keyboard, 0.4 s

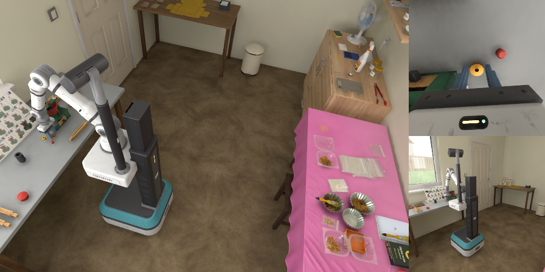R -939 1422 1139, 0 100 0, -27 0 -96, 37. Base. Camera 1441, 6 77 64, 100 -7 0

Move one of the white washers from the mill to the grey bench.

> r75 w5
